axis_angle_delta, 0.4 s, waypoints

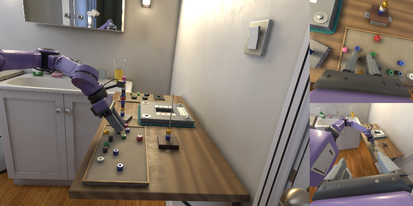R 366 -85 1277, -6 86 -50, 95 21 25, 94. L 507 442 899, 53 21 -82, 38 -93 0, 30. Camera 820 -150 1216, -29 91 -31, 94 33 9

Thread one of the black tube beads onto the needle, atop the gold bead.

right position: 0.0 0.0 0.0
left position: 0.0 0.0 -1.0; rotation: -0.40 -0.91 0.14 0.4
